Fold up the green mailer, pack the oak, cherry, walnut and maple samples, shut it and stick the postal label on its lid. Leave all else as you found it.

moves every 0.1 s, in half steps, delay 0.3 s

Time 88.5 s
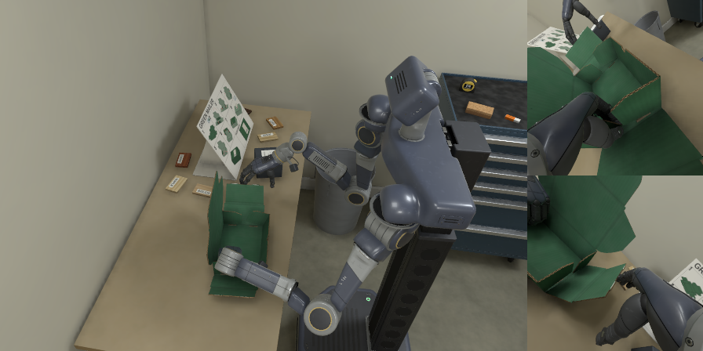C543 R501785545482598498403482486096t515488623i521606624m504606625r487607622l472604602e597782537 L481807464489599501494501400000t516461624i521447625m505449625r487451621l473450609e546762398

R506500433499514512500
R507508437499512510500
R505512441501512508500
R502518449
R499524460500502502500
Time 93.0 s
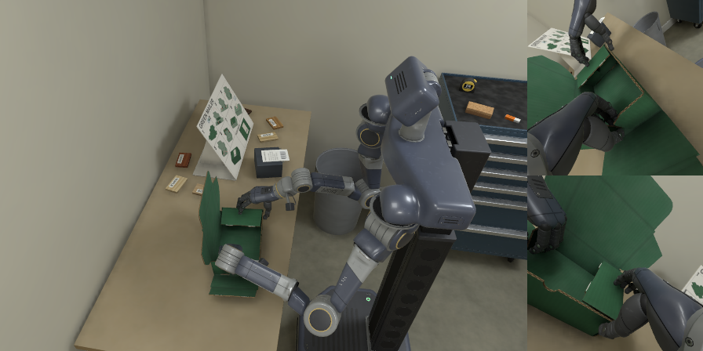C543 R497792515473596502404473506081t515500624i521594625m503597624r488590622l472592608e605782534 L482802463489599501494500400015t516468624i521438625m504440625r487441621l472440609e546762397

L517438440508490483500t500502501l500497500
L508466413513488488500
L504484395515486494500
L502492391514486498500e550506466
L498502392516486500500e549506472
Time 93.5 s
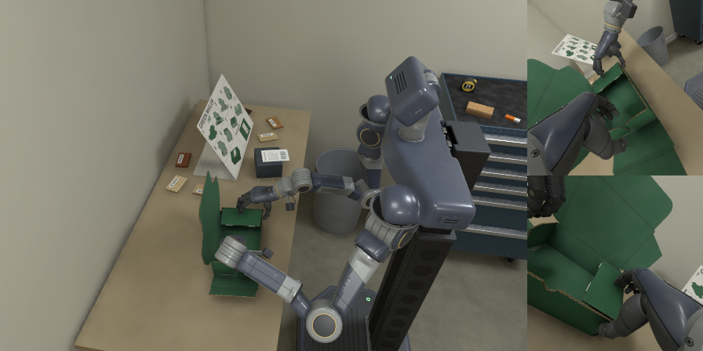C543 R497792515473596502404473506081t515500624i521594625m503597624r488590622l472592608e605782534 L486782453498600505500505400044t515483624i521424625m504424625r487424622l472421609e545757390

L498510392522486501500e546510481
L498520398530488503500
L500532407539488506500
L501554436543490507500
L501574472541496507500
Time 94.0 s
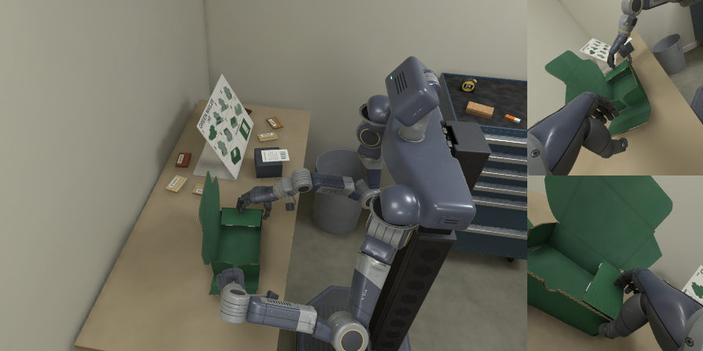C543 R497792515473596502404472506081t515500624i521594625m503597624r488590622l472592608e605782534 L486782424496597524513524404044t515483625i521424625m504424625r487424622l472421609e559760383

L502558496527498505500
Rt500501500 L500524502510498501500
hold
hold
hold
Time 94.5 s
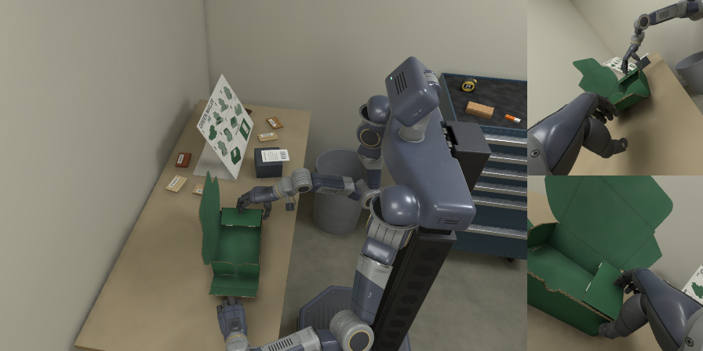C543 R497792515473596502404473506081t515500624i521594625m503597624r488590622l472592608e605782534 L486795414489584554516555418044t515483625i521424625m504424625r487424622l472421609e564765387

hold
hold
L500498502500502500500
hold
hold
L501502530504504502500
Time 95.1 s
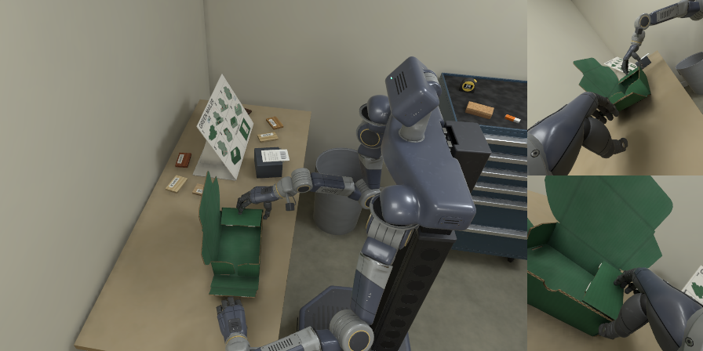C543 R497792515473596502404472506081t515500624i521594625m503597624r488590622l472592608e605782534 L486795414489584553517554418044t515483625i521424625m504424625r487424622l472421609e563765387

L503500560506506501500e502512516
L501488580508510501500e500514520
Rt500502500 L502478588508512501500m500499501e495512523
L501482580506512501500m500498501e490508519
L501488564504512500500
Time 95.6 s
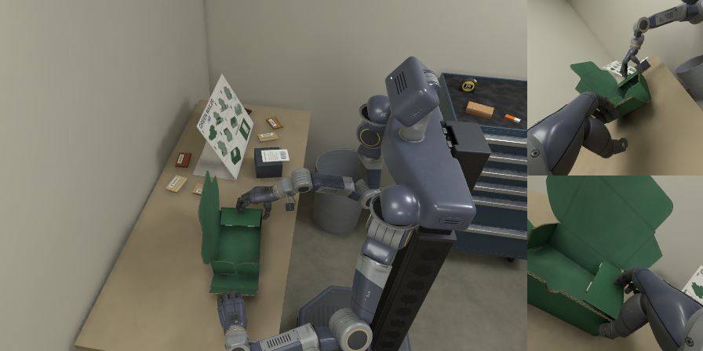C543 R497792515473596502404473506082t515500624i521595625m503599624r488590622l472592608e605782534 L486794421491582557513557419043t515483625i521424625m504425624r487424622l472421609e563766388

L502490552502512500500m500499501
L501488546500510500500
L499488544500510500500
L499490544500510500500
L501496546500506500500
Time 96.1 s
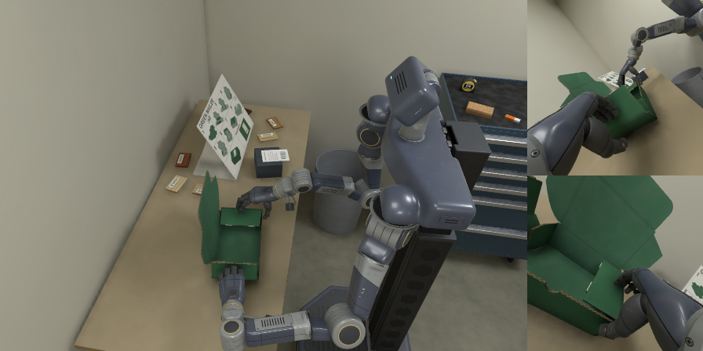C543 R497792515473596502404472506082t515500624i521595625m503599624r488590622l472592608e605782534 L486790439497579561504561421044t515483625i521424625m504423626r487424622l472421609e560768393

L501502548500504500500m500501500
L503506546
L503510540i500499501
L504512534498500500500
L503512528496500500500e502502502
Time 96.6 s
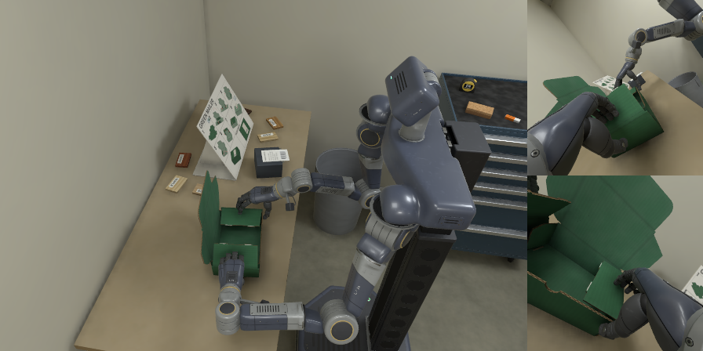C543 R497792515473596502404472506082t515500624i521595625m503599624r488590622l472592608e605782534 L486788450501579562499562421044t515483625i521424625m504423626r487424622l472421609e557768396

L501510522496500500500m500499499
L498508520494500501500
L499506526490500499500m500496501
L502504532484500500500m500496502
L501504526476500501500m499496502
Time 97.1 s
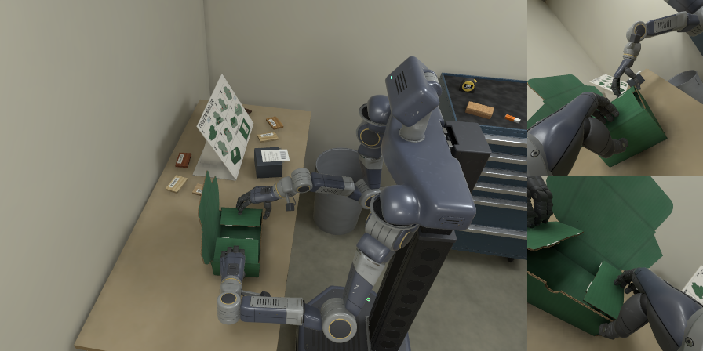C543 R497792515473596502404472506082t515501624i521595625m503599624r488590622l472592608e605782534 L486791458501580560499560420043t515483625i521424626m504427624r487424622l472421609e557769398

L500506516468498502500
L499508512462498500500
L501510510462500500500m500500501
L501514510462500500500
L501516510462500500500i500501500m500501501e469476489
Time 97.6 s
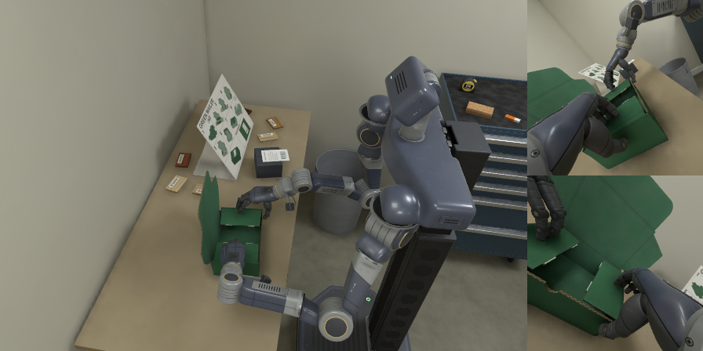C543 R497792515472596502404472506082t515501624i521595625m503599624r488590622l472592608e605782534 L486792464500591542499542409045t515483625i521424626m504422625r487424622l472421609e555768398

L501518510464500500500i500501499e465474492
L501518508464500500500m501502500
L501518506464500500500m501502499
L501516506468500502500m501503499
L500510504482500500500
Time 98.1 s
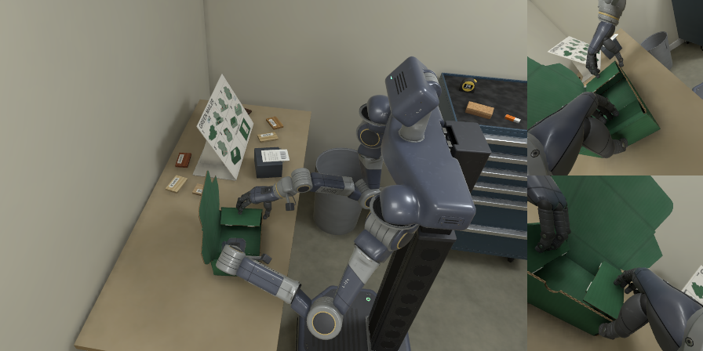C543 R497792515473596502404472506082t515501624i521595625m503599624r488590622l472592608e605782534 L486796465500600508499508400045t515483625i521425625m503422626r487424622l472421609e547762395

L500502502494500501500i500499500
hold
hold
L500502498501504506500t500495500i500503501m499501500r500505500l500504500
L500504498502506514500t500494500i500504501m499500500l500505500
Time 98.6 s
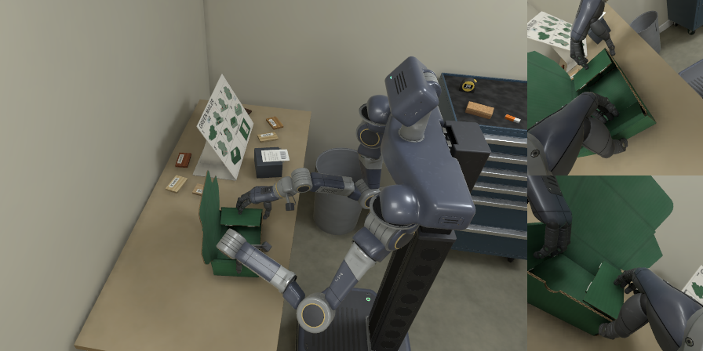C543 R497792516473596502404472506082t515501624i521595625m503599624r488590622l472592608e604782534 L486799465500599490499490401044t515483625i521424625m505424625r487424622l472421609e541758397

L500506496502504520500i500504500r500506500l500505500
L499508494505502524500t500495500i500499500r500506500l500505500
L499510494507502523500t500493498i499505499m500502499r500502500
L499510494509502523500
L499510492511502525500t500495498i500507499m500503499r500502499l500502500
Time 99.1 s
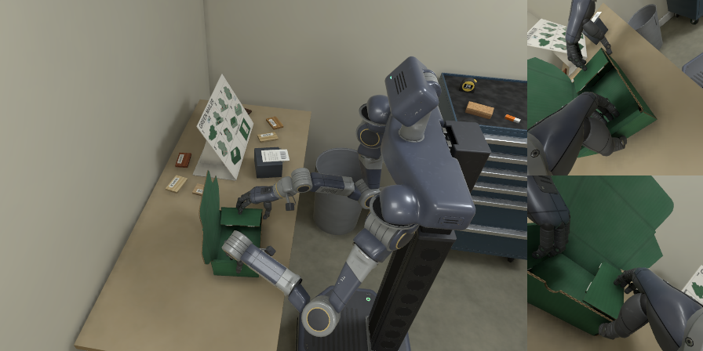C543 R497792516473596502404473506082t515501624i521595625m503599624r488590622l472592608e604782534 L486800464488599491497491400039t515478625i521426626m504424625r487429622l472426609e544760395

L497510492513504525500t500495499i500506499
L498506496508502515500m500502500
Lt500495499i500505499m500502500
Lt500494499i500506499m500502500
Lt500493499m500502500l500501500
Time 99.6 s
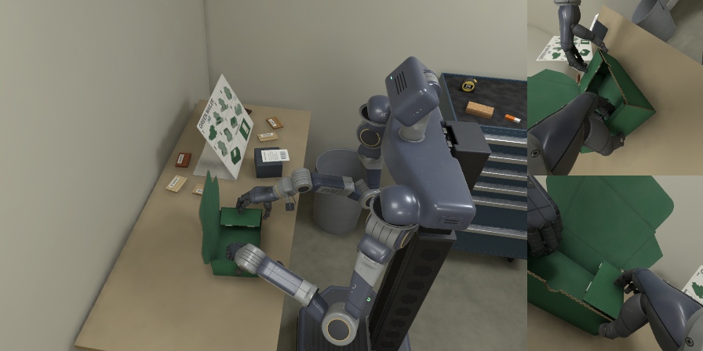C543 R497792515473596502404473506081t515501624i521595625m503599624r488590622l472592608e604782534 L485802463466594502495500400029t516472623i521429625m504427624r487433621l472430609e558768394

L500502500500502502500t500492498i499507499m500502500
L500506498505502511500t500491498i499507499m500503500l500502500e522506499
L498508498508502521500t500490498i499508499m500503500r500501500
L498508498507502525500t501489498m500503500l500502500
L498510498505504524500t501489497i500507498m500503499l500502500
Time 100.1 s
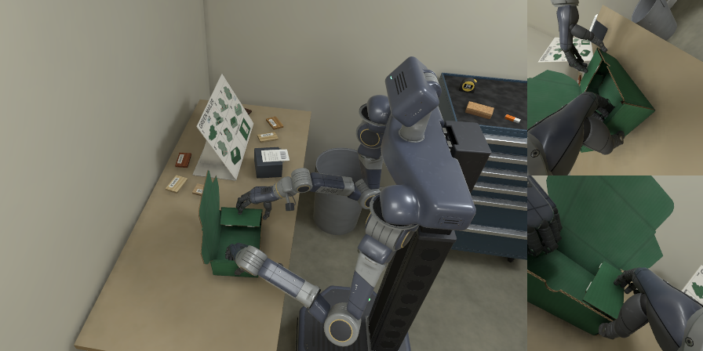C543 R497792515473596502404473506081t515501624i521595625m503599624r488590622l472592608e604782534 L485802463465594502495500400024t516469623i521432625m504429624r487433621l472431609e560769394

L496510498504502520500t502488497i500509498m500504500r500501500l500503500
L496512498502500514500t502487496i500510497m500503499
L496512498499500510500t502486496m500503500r500502500
Lt502485495i499512497m500503499l500502500
L496510498498500502500t502484494
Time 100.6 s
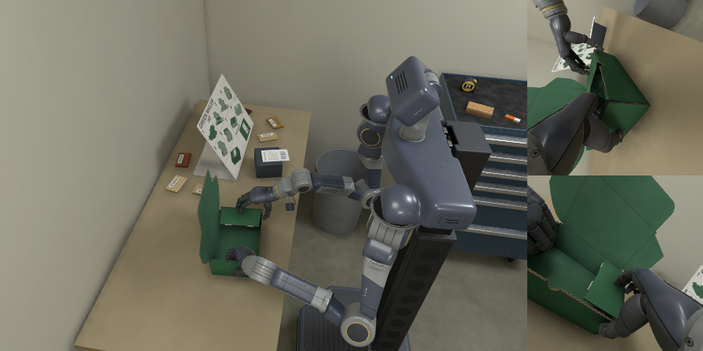C543 R497792515473596502404473506082t515501624i521595625m503600624r488590622l472592608e604782534 L483803462446584508493505400016t515465622i521435625m504435624r487434621l472434609e572773397

Lt503483494i499514497m501504499r501502500
hold
Lt503481493i500515495m501505498r500502500
Lt503479492i500516495m500505498r500502499l500501500
L496504500
